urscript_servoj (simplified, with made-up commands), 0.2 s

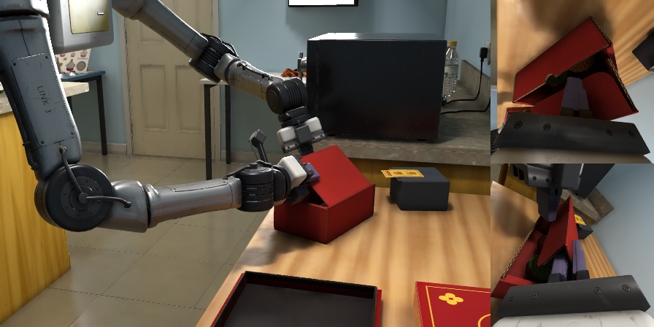R joints 11 10 -38 85 -81 16 -136, 510 44 128, 61 79 -6, 53 -35 77, 7. L joints 44 40 -72 99 44 -59 -21, 523 158 112, 35 -24 -91, 93 22 30, 0. Torso joints 565. Base. Camera 454 -1043 453, -7 96 -27, 100 7 0
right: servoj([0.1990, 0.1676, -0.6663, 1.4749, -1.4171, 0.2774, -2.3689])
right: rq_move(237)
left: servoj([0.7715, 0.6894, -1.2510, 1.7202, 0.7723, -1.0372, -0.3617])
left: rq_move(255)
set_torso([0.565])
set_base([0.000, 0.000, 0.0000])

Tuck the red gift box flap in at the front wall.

right: servoj([0.1732, 0.1397, -0.6326, 1.4673, -1.3992, 0.3005, -2.4871])
right: rq_move(243)
left: servoj([0.7665, 0.6823, -1.2536, 1.7077, 0.7655, -1.0312, -0.3623])
left: rq_move(254)
set_base([0.000, 0.000, 0.0001])
